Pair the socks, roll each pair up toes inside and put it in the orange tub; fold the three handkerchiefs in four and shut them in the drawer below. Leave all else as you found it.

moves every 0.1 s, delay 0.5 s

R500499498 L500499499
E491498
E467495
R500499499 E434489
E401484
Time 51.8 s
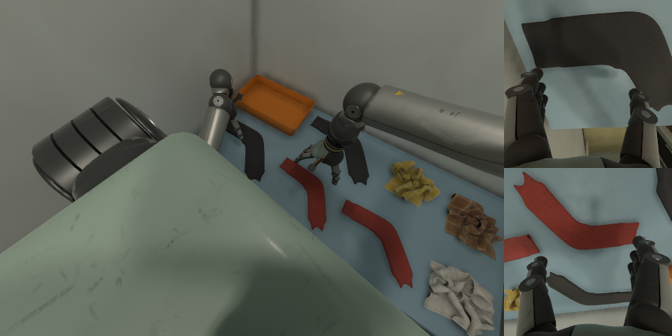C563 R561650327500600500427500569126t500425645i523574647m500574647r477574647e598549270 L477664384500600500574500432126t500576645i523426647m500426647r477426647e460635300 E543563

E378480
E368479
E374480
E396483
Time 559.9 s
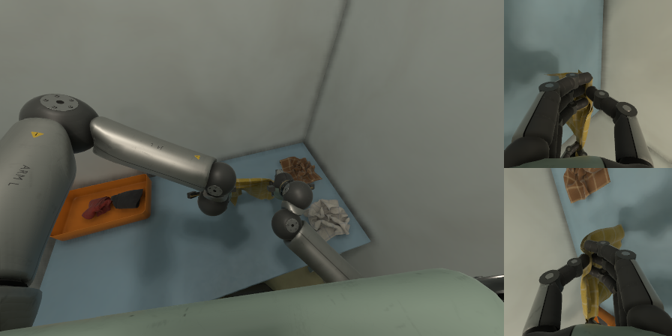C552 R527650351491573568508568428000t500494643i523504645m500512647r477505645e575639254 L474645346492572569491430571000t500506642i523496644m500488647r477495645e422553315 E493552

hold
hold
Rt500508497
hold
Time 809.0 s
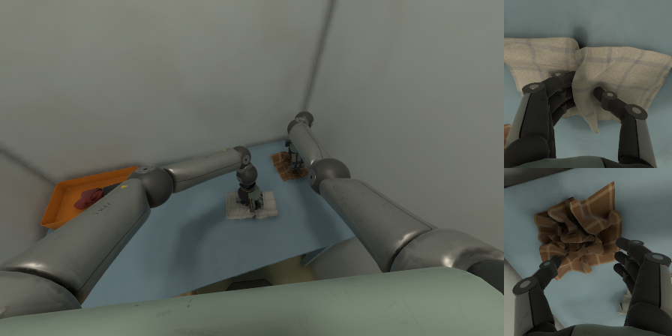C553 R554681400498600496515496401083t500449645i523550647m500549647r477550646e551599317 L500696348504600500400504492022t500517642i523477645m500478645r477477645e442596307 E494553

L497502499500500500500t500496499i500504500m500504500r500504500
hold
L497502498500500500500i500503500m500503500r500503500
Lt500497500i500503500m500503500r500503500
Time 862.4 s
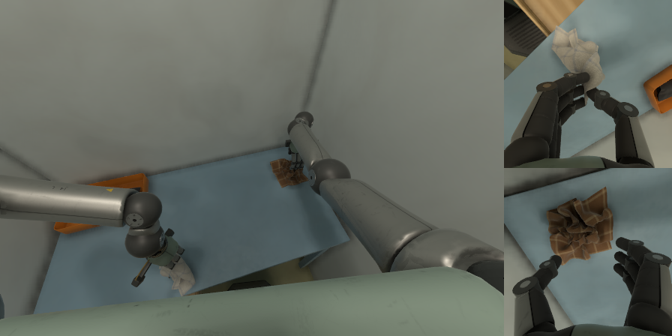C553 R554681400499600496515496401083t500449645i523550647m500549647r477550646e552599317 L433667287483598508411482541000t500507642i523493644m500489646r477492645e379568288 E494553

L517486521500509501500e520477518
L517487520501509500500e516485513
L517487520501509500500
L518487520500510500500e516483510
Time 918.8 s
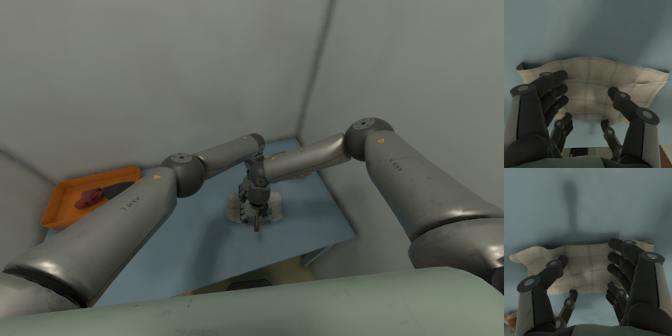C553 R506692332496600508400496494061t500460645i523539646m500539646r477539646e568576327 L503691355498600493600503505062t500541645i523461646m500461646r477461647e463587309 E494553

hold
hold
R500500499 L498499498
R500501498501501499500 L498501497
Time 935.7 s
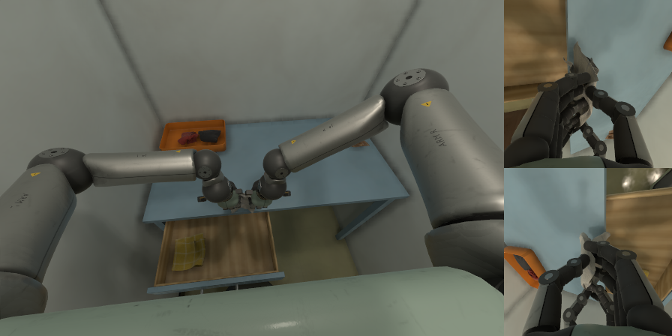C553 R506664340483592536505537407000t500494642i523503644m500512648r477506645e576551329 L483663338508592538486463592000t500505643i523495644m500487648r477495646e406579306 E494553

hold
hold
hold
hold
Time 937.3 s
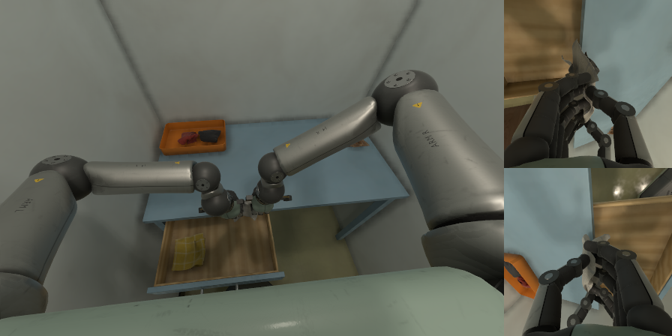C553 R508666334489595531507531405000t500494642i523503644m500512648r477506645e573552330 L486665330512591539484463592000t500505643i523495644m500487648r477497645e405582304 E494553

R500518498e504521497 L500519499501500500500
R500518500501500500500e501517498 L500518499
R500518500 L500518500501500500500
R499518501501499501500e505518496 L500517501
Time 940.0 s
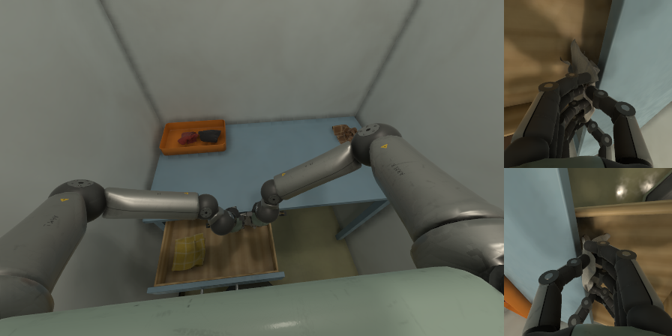C553 R508696334489594533507534406000t500494642i523503644m500512648r477506645e574580326 L486695329511590542484460590000t500505643i523495644m500487648r477497645e406596298 E494553

R502506485502500500500 L502505484502499500500
R502506486502500500500e502512494 L501506485502500500500
R501507487502500500500e505514493 L501507487502500500500
R501508488e504513493 L502508488
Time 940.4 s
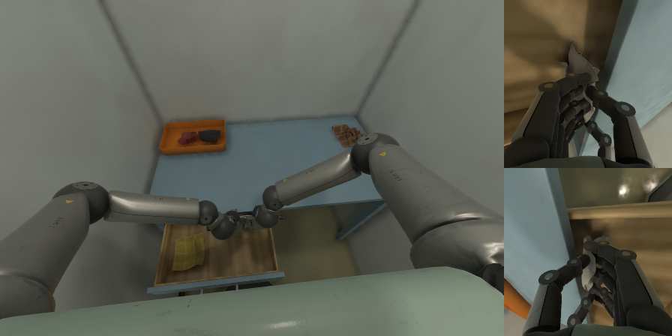C553 R509700332489593536507537407000t500494642i523503644m500512648r477506645e575584324 L486699328511589545484457589000t500505643i523495644m500487648r477497645e407597297 E494553

R501509489502500500500 L502509489502500500500
R501510489 L501510489
R501509489502500501500e499509495 L501510489502499500500
R501509489e502511493 L501509489
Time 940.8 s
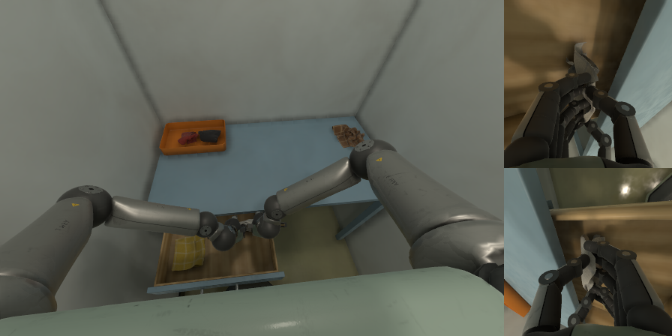C553 R509702327488592538507539408000t500494642i523503644m500512648r477506645e576588322 L486702323511588547483455588000t500505643i523495644m500487648r477498645e408599296 E494553

R502509490502500500500e502511493 L501509489502500500500
R501510490502500500500e500511494 L501510489
R501510490 L501510490501500500500
R500510489501500501500 L501510490502499501500
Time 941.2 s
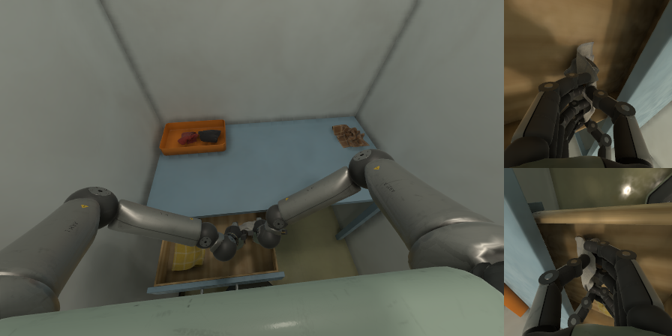C553 R510707322489591541507542409000t500494642i523503644m500512648r477506645e576593320 L487706318511586549483453587000t500505643i523495644m500487648r477498645e410601297 E494553

R500509490502500501500 L501510490
R501510490e498509494 L501510489
R501510490e501511492 L501510490
R501510489e501510492 L502509490
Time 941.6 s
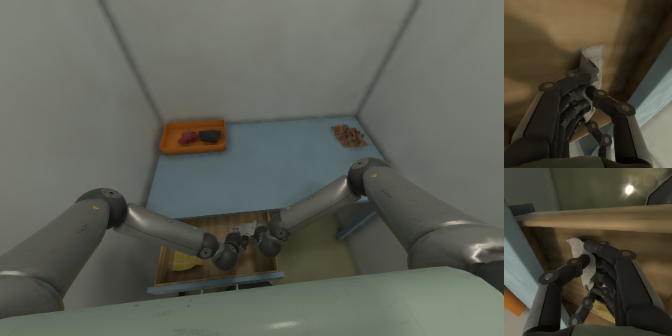C553 R510711318488590543506544410000t500494642i523503644m500512648r477506645e576598317 L487710314510585551483451585000t500505643i523495644m500487648r477498645e414603297 E494553

R501507490e498507495 L501507490
R501506491e497505497 L500506490
R501504493e497504498 L500504492
R501502494e498502499 L500502494
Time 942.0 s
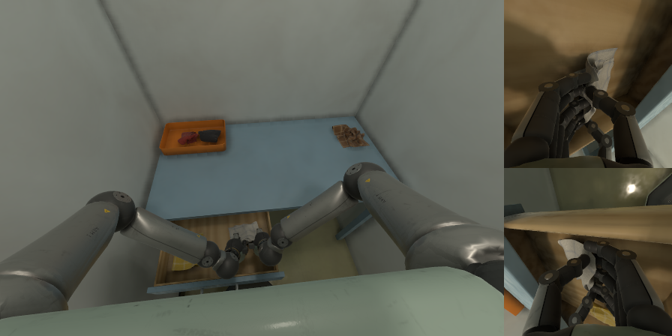C553 R510716313488589545506546411000t500494642i523503644m500512648r477506645e575601315 L488716309509584553482449584000t500505643i523495644m500487648r477498645e418606297 E494553

Re499501499
R500500498
hold
hold
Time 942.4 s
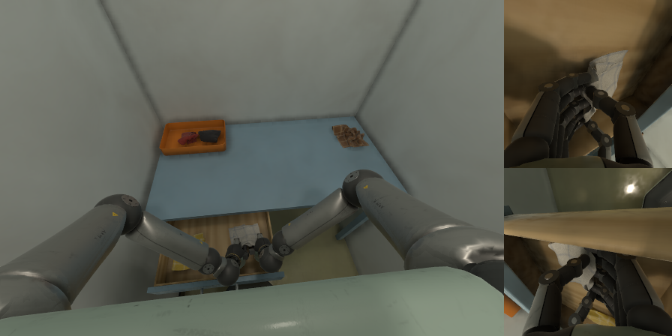C553 R511720309488589545506546411000t500494642i523503644m500512648r477506645e574605313 L488719305509584553482449584000t500505643i523495644m500487648r477498645e421608296 E494553

hold
hold
R500500500500501499500 L500500500r500501499
R500501501499501499500t500502499i500502501m500493497r500499500 L500501501t500495498i500499501m500509497r500499500
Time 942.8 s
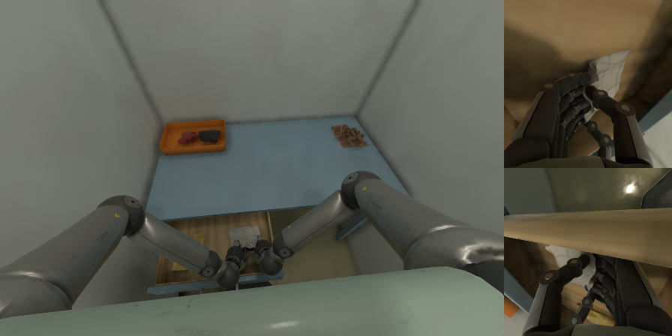C553 R511721308488589545506546411000t500494642i523503644m500512648r477506645e574606312 L488720304509584553482449584000t500505643i523495644m500487648r477498645e422609296 E494553

R500501502496500499500t500495501i500507502m500498498r500504501 L500501501496501499500t500504500i500494502m500503498r500493501
R500501501493499499500t500493502i500508502m500499499r500505501 L500501501491502499500t500505501i500496502m500504498r500493502e478503489
R500502500491499499500t500490502i500510501m500503499r500509501 L499501500489502499500t500510501i500493501m500500498r500491501
R500502499489500499500t500493502i500504501m500502500r500504501 L499501499489502499500t500507502i500498501m500501499r500496501
R500501497489500499500t500493501i500505500m500504500r500505500 L500500499488502498500t500508501i500495500m500497500r500495500
R500500497489499499500t500497501i500503501r500502500 L500500498488502498500t500503500i500498500m500498500r500498500
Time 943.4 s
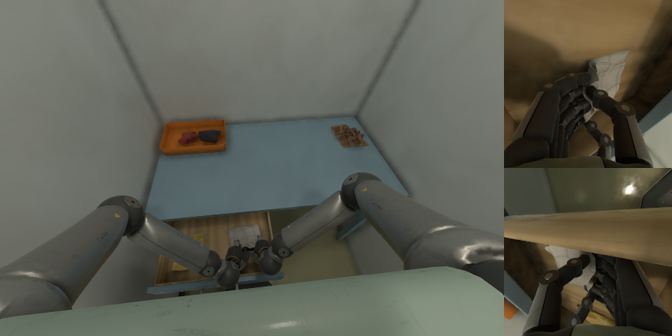C553 R511721308489589544505545411000t500494642i523503644m500512648r477506645e574606312 L488720304509584553482449584000t500505643i523495645m500487648r477498645e422609296 E494553

R501499497490499499500t500495500i500506500m500505500r500505500 L500500497488502499500t500504500i500495500m500495500r500495500
R501499497491499499500t500498500i500502500m500502500r500502500 L500500496489502499500t500501500i500498500m500498500r500498500
R500500495491499499500t500495500i500505500m500505500r500505500 L501500495490502499500t500504500i500495500m500495500r500495500
R500500495492499499500t500498500i500502500m500502500r500502500 L501500495491502499500t500502500i500498500m500498500r500498500
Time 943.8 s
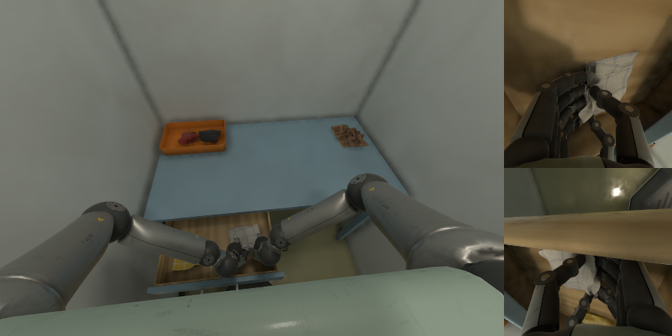C553 R511722308490594532507533406009t500486644i523513646m500513646r477513646e578606311 L488721304512591539484463591006t500512645i523489646m500489646r477489646e414610292 E494553

R500500494493500499500t500495500i500505500m500505500r500505500 L501501494492502499500t500505500i500495500m500495500r500495500
R500500493494500499500t500498500i500502500m500502500r500502500 L501501493493501500500t500502500i500498500m500499500r500498500
R501501491495499500500t500495500i500504500m500504500r500505500 L502500491494501500500t500504500i500495500m500496500r500496500
R501500490496499500500t500494500i500506500m500506500r500506500 L501499491496501499500t500507500i500493500m500493500r500493500
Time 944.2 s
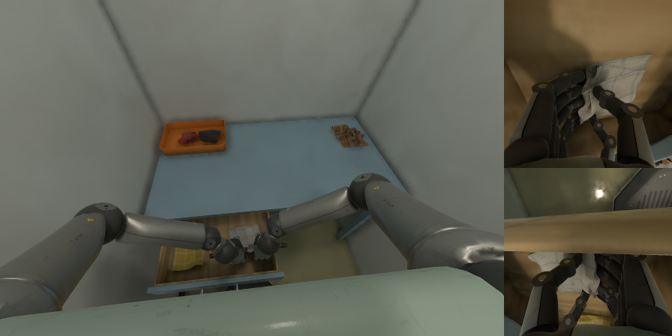C553 R511722307491598519508519402016t500482645i523516646m500516646r477516646e579606311 L488722303515596524486478597013t500516645i523486646m500486646r477486646e412609291 E494553

R501496492i500505500m500505500 L500497493t500507500i500493500m500492500r500493500
R500492495 L500493495499500500500
R501488497 L501488497
R500484498 L501483498m500499500
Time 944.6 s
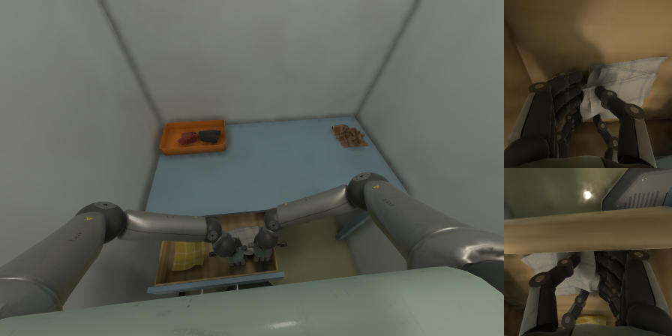C553 R511723305492599507509508401024t500478645i523520646m500520646r477520646e578606311 L489722300517598511488491599020t500520645i523482646m500482646r477482646e412609291 E494553

R500479502e502489508 L500479502t500501500
R500476505 L499476505
R500477507 L498477507
R499480507 L499480507
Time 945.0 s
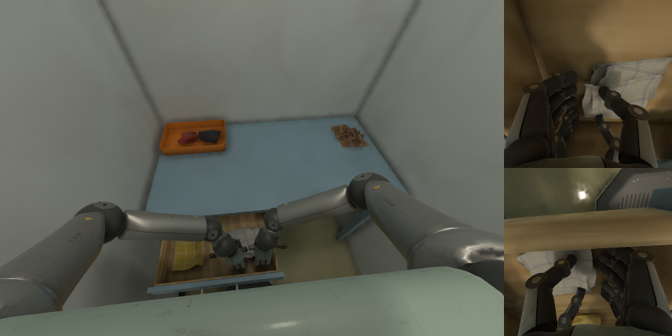C553 R512722301492600502510503401035t500473645i523526646m500526647r477526646e579606311 L489721297517598505489497599034t500526645i523475646m500475646r477475646e412609291 E494553

R499488504 L500488504
hold
hold
L500499500
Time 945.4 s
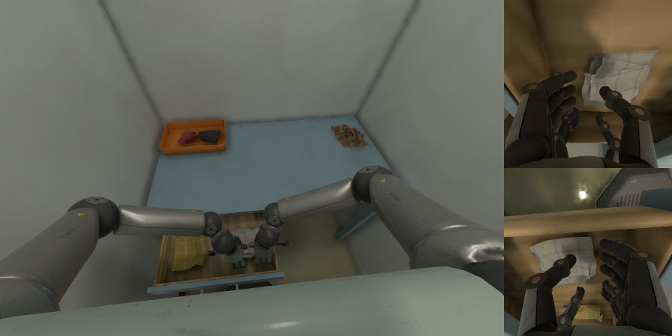C553 R512713302492600502510503401036t500472645i523526646m500526647r477526646e580601314 L489712298517598505489497599036t500527645i523474647m500474646r477474646e409605293 E494553

hold
hold
L500500500
hold
hold
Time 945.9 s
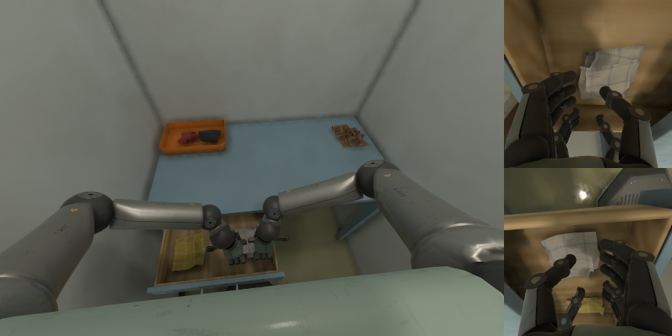C553 R511707304492600502510503401036t500472645i523526646m500526647r477526646e581598316 L489707300517598505489497599036t500528645i523474647m500474646r477474646e408603294 E494553

hold
R497500502t500496500i500504500m500504500r500504500 L497497500500500501500t500503500i500496500m500497500r500496500
R495500505499500499500t500493500i500507500m500507500r500507500 L493494501t500507500i500493500m500493500r500493500
R494501508t500490500i500510500m500510500r500510500 L489492502500500502500t500510500i500490500m500490500r500490500
R492502511500500499500i500508500m500508500r500508500 L485490503500500503500t500511500i500490500m500490500r500490500
R491503511500500498500 L484488503500500503500
R491503511499500498500 L483488503500500503500
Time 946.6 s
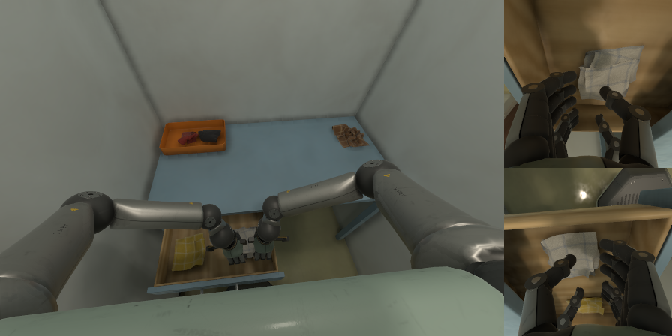C553 R511708304492600502510503401036t500472645i523526646m500526647r477526646e581598316 L489707300517598505489497599036t500528645i523474647m500474646r477474646e408602294 E494553

R493504509 L482487504500500503500i500498500m500498500r500498500
R494504508499500499500 L484487503500500503500
R495504506499500498500 L484486504500500503500
R496505506 L485486504500500503500
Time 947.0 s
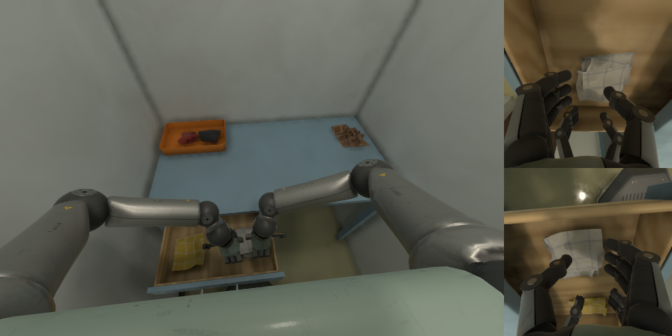C553 R509708308493600501510502401052t500464645i523534647m500534647r477535647e577598316 L484704301514599505489497599052t500535645i523465647m500465646r477466646e406600295 E494553

R497506505500500499500 L484486505500500503500
R498507505500500499500 L485486504499500503500
R498508504500500499500 L485485505499500503500
R498508503500500499500 L485485505500500503500
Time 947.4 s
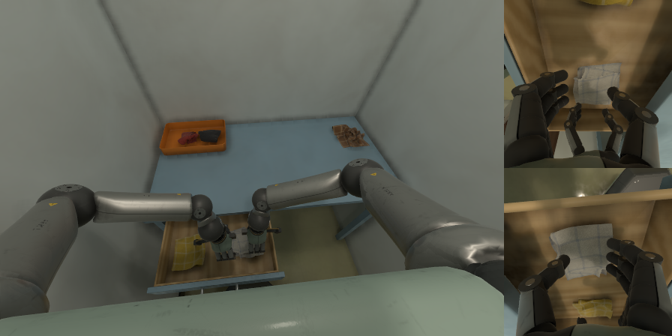C553 R505710312496600499510500401057t500462645i523536647m500536647r477537646e572599317 L476698303510599505489496599061t500540645i523462647m500462646r477462646e401595295 E494553

R499509503 L485485505500500503500
R499510502500500499500 L486485505500500503500e494485503
R499509501 L488486504
R500508501500500499500 L490488504500500502500
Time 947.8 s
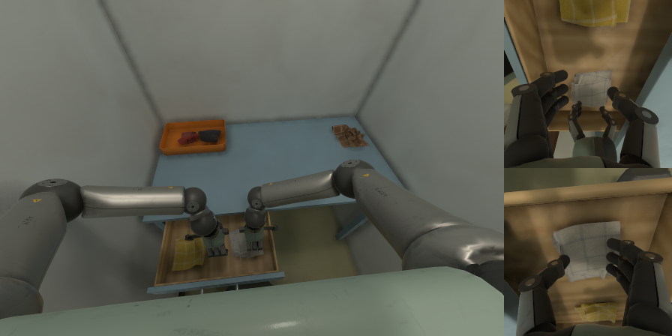C553 R504713314498600499510499401057t500462645i523536646m500536647r477537646e568600317 L470693305507600505489496599061t500540645i523461647m500461646r477462646e398590296 E494553

R501506500 L493490503
R500504499 L495493502500500501500
L496496501
hold
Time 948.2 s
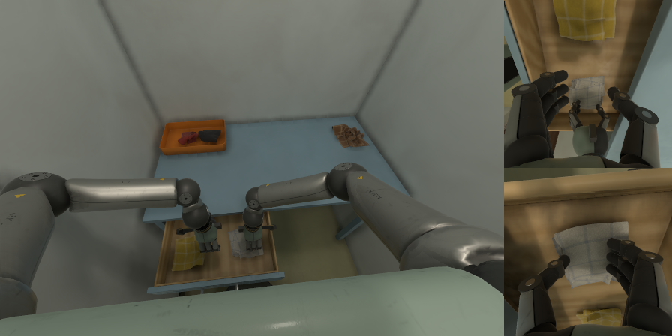C553 R503718316500600498510498401057t500462645i523536646m500536647r477537646e564602316 L463686308502600504490496599061t500540645i523461647m500461646r477462646e394585296 E494553

hold
hold
hold
hold
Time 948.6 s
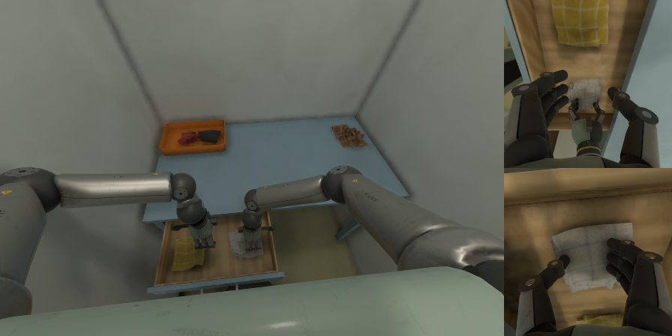C553 R503721317500600498510498401057t500462645i523536646m500536647r477537646e561604315 L459682309500600504490496599061t500540645i523461647m500461646r477462646e392582296 E494553

R498499500 L498500499500500500500
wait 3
R499501499
R499505498499500500500
R500506498
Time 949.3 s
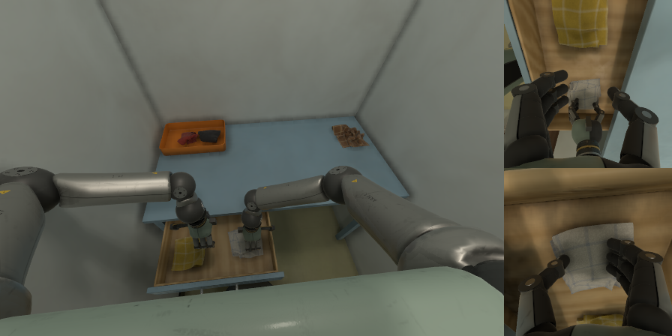C553 R502721317500600498510498401057t500462645i523536646m500536647r477537646e561604315 L458682310500600504490496599061t500540645i523461647m500461646r477462646e391581296 E494553

R500503499
R499501499
hold
R499501499
hold
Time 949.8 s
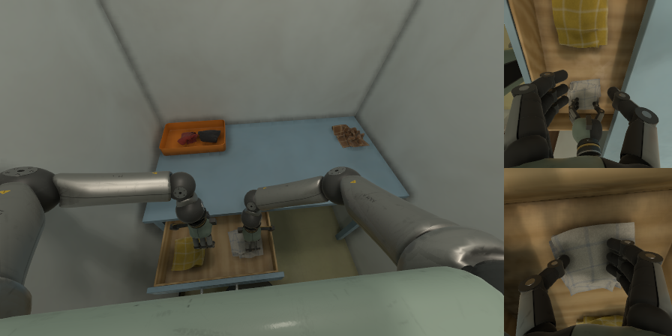C553 R502722317500600497510497401057t500462645i523536646m500536647r477537646e560604314 L458682309500600504490496599061t500540645i523461647m500461646r477462646e391581296 E494553

R500500499
R501500499t500499500
R503501500
R505501500
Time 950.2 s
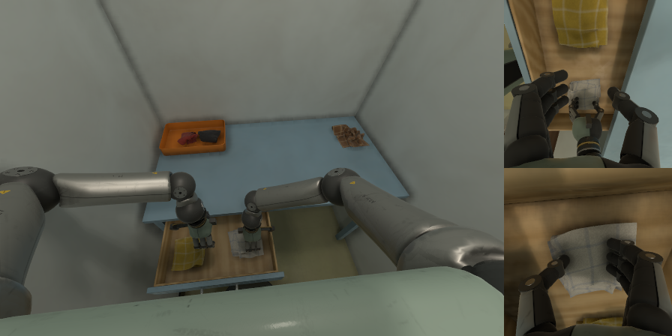C553 R502723317500600497510497401057t500462645i523536646m500536647r477537646e560605314 L458682310500600504490496599061t500540645i523461647m500461646r477462646e391581296 E494553

R506501500
R507501500t500499500
R507500499
R507500499i500501500
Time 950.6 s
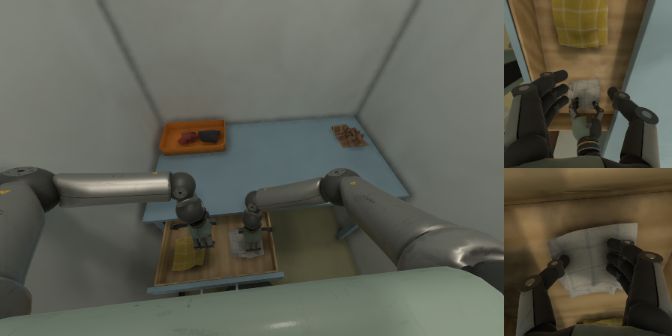C553 R503724317500600497510497401057t500462645i523536646m500536647r477537646e560605314 L458682310500600504490496599061t500540645i523461647m500461646r477462646e391581296 E494553

R507500500
R506500500
R504500499
hold
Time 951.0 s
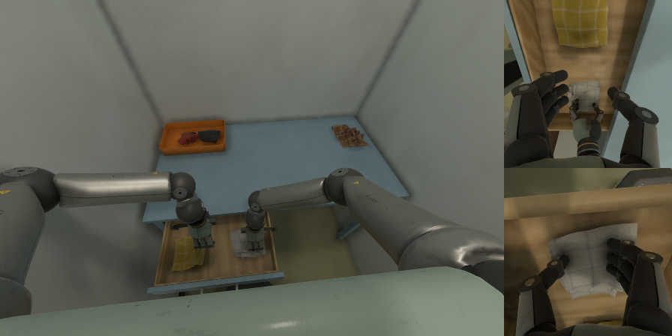C553 R505724317500600497510497401057t500462645i523536646m500536647r477537646e563605314 L458682310500600504490496599061t500540645i523461647m500461646r477462646e391581296 E494553

R501500499
hold
Rt500499501
hold
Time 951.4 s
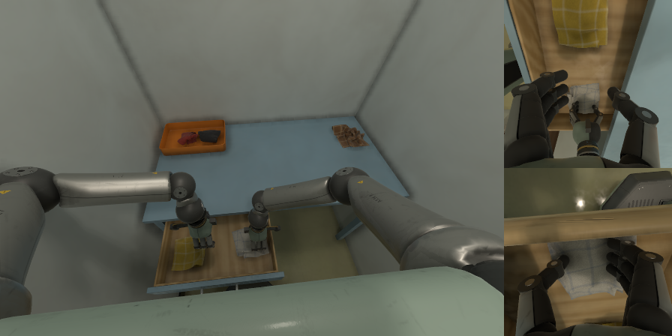C553 R508724317500600498510498401057t500461645i523537646m500536647r477537646e565604314 L458682310500600504490496599061t500540645i523461647m500461646r477462646e391581296 E494553

hold
R499495498 L504500502
R499488497 L510501506
R499481498501500500500 L517501508
R500475498t500501499 L520500510
R501471499 L518500510499500501500
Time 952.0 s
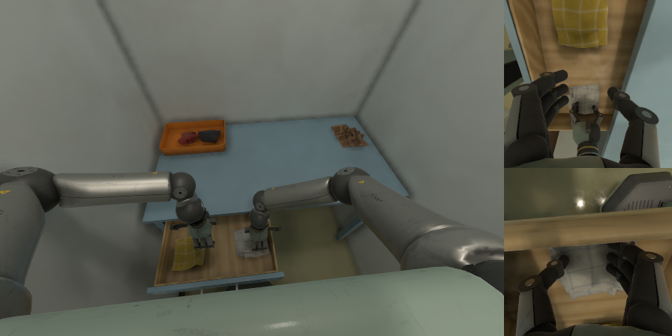C553 R509724317500600498510498401058t500461645i523537646m500536647r477537646e566604314 L458682310500600504490496599061t500540645i523461647m500461646r477462646e391581296 E494553

R502469499 L514500509
R502466501 L512500509
R503466501 L510500508
R504468501 L508500507500500499500
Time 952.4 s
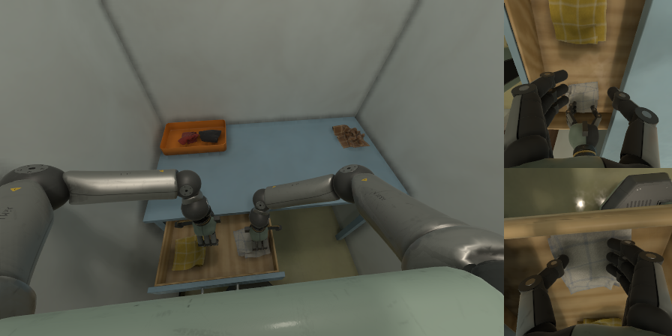C553 R510720317500600498510498401059t500460646i523537646m500536647r477537646e570602315 L463682312500600504490496599061t500540645i523461647m500461646r477462646e397582299 E494553

R505470503t500498500i500502500m500502500r500502500 L507500507499499499500
R506473503t500495500i500505500m500506500r500506500 L507500508
R507477504t500491500i500508500m500509500r500509500 L507499509
R510480508t500489500i500510500m500511500r500511500 L507498509
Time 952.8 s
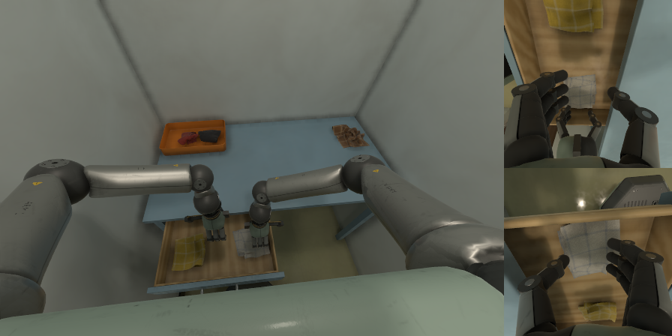C553 R510706317500600499510499401057t500462645i523537646m500537647r477537646e573596319 L469683317499600503490497599061t500540645i523461647m500461646r477462646e403583303 E494553

R513481512t500490500i500509500m500509500r500509500 L507498510499500500500
R516483516 L506498511
R519486520500500501500 L505498511
R519489521 L505498510
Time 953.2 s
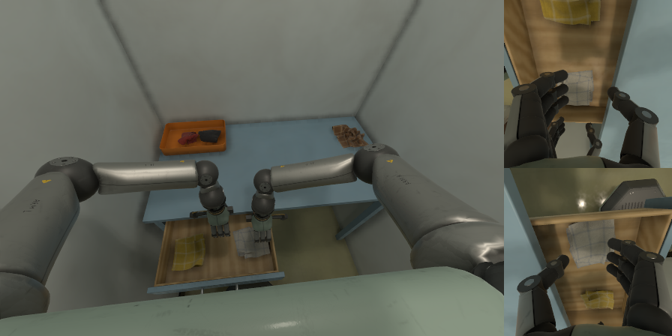C553 R512693318500600498510498401060t500460645i523539646m500538647r477538647e578589321 L472683321500600502489498599061t500540645i523461647m500461646r477462646e407584304 E494553

R517491520 L504498509500501500500
R513494515e509491500 L502498507
R510496511e506491501 L501498505499500500500
R505498504500500500500e502497500
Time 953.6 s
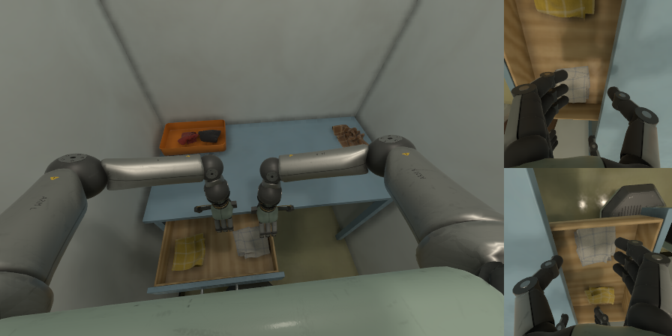C553 R517685324500600498510498401081t500450645i523549647m500549647r477549647e584583322 L475683325500600501489499599061t500540645i523461647m500461646r477462646e411583306 E494553

hold
hold
R499499499
hold
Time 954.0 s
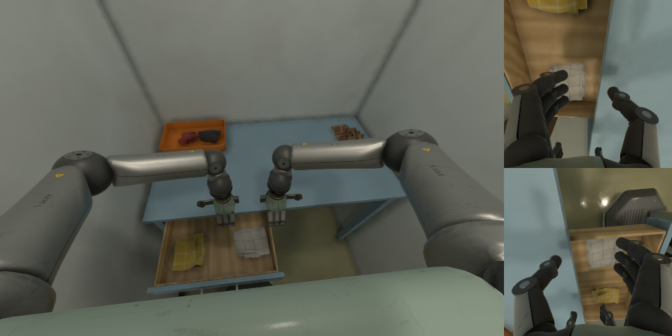C553 R524681332499600498510498401084t500448645i523550647m500550647r477550647e590579321 L477682330500600500490500599061t500540645i523461647m500461646r477462646e413582308 E494553

hold
hold
L500500498
R500499499
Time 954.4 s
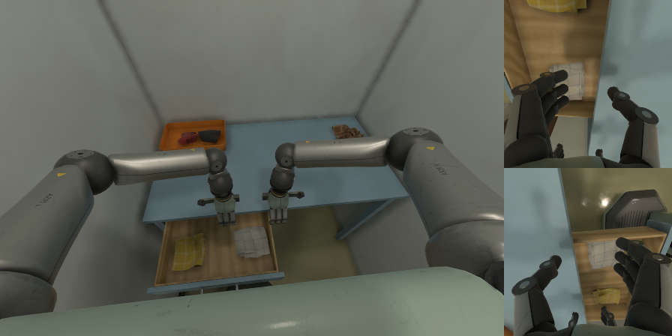C553 R526681334499600498510498401084t500448645i523550647m500550647r477550647e591578321 L477682330500600499490501599061t500540645i523461647m500461646r477462646e414582308 E494553

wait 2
B501498500
B504491500
B509480500
B514469500
B518461500
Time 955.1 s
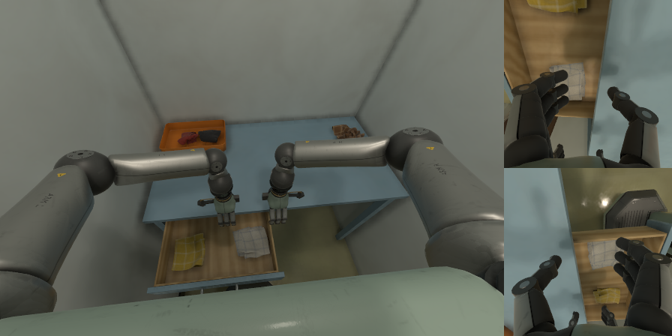C553 R526681334499600498510498401084t500448645i523550647m500550647r477550647e591578321 L477682330500600499490501599061t500540645i523461647m500461646r477462646e414582308 E494553

B522454500
B525448501
B526444501
B526442500
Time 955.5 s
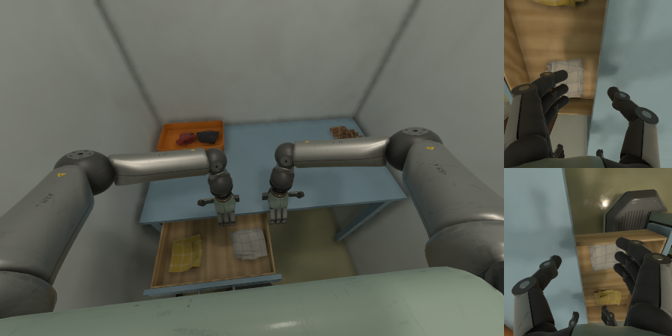C553 R527680335499600498510499401084t500448645i523550647m500550647r477550647e593578323 L478682331500600500490500599061t500540645i523461647m500461646r477462646e416582309 E494553

B527441500
B527442500
B525446500
B522452500
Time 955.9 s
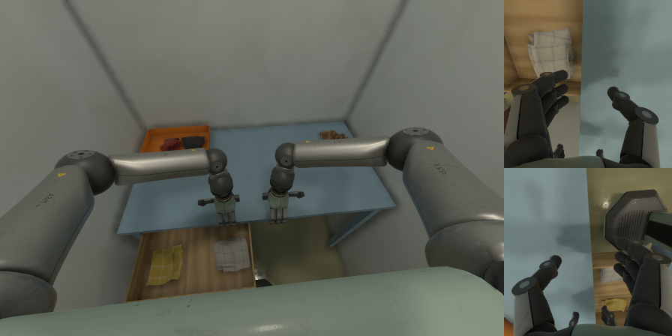C553 R526681334499600498510498401084t500448645i523550647m500550647r477550647e589578319 L477682330500600499490501599061t500540645i523461647m500461646r477462646e411582306 E494553

B520458500
B516466500
B511476500
B506486500
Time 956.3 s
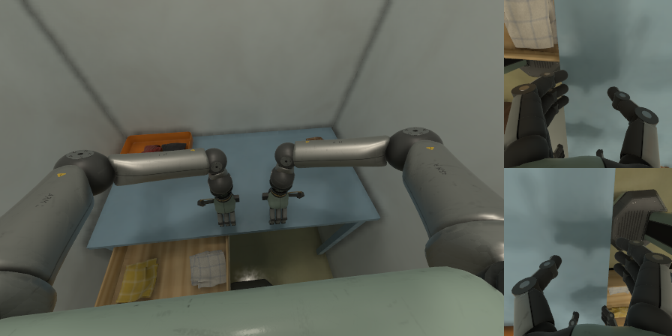C553 R526681334499600498510498401084t500448645i523550647m500550647r477550647e591578321 L477682330500600499490500599061t500540645i523461647m500461646r477462646e414582308 E494553

B504495500
B508500500
L498499499 B518501500
B529500500
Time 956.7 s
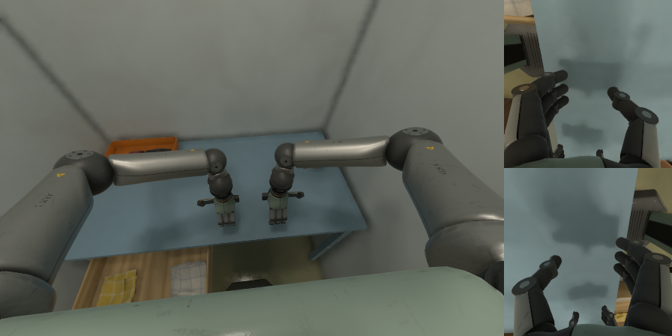C553 R525681333499600498510498401084t500448645i523550647m500550647r477550647e589578320 L476682330499600499490501599061t500540645i523461647m500461646r477462646e411582306 E494553

B537500500
B543500500
B545500500
B545499500
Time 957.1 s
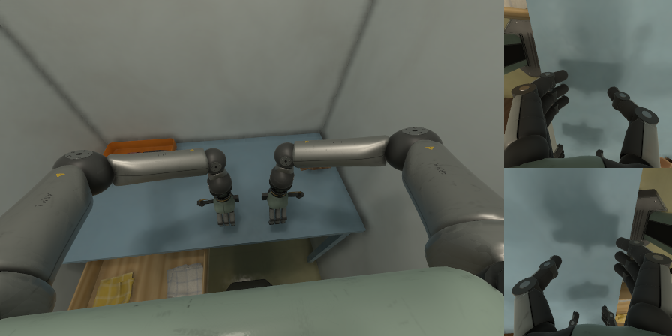C553 R525680334499600498510499401084t500448645i523550647m500550647r477550647e590578322 L476682330500600500490500599061t500540645i523461647m500461646r477462646e413582309 E494553

B540500500
B532500500
L500498497501500500500 B523500500
B512500500
